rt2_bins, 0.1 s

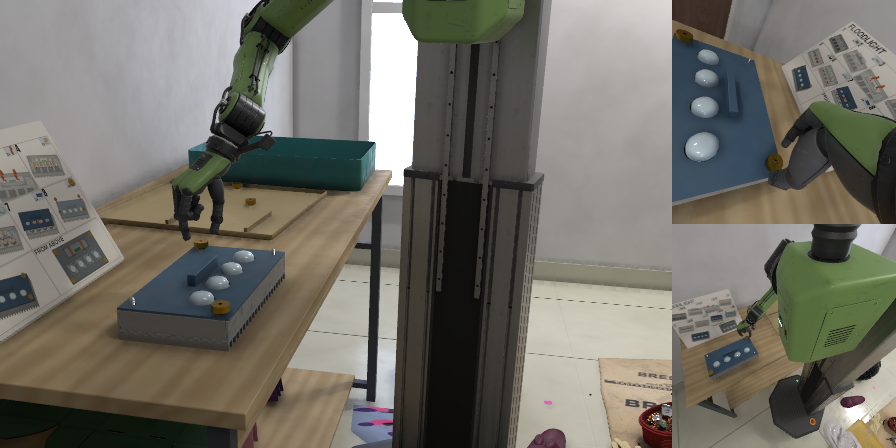R 283 -388 86, 0 0 -100, 92 -38 0, 25, tips 15 19 126, 15 76 127, 6 43 80, -10 40 66. Base. Camera 1269 363 461, -86 -42 -28, -44 90 2

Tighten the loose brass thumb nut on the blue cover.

0 128 128 128 128 128 128 44 129 122 127 131 136 126 129 152 137 128 128 128 128 128 128
